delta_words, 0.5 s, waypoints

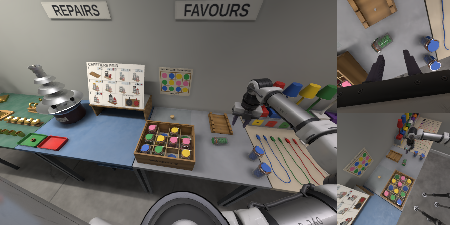R 379 454 411, 5 100 1, 93 -4 -35, 43. Base. Camera 1414, 0 67 74, 100 0 0

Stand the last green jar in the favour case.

R left 21 down 17 away 3 tipaway 3 cw 20 tipright 8 open 10
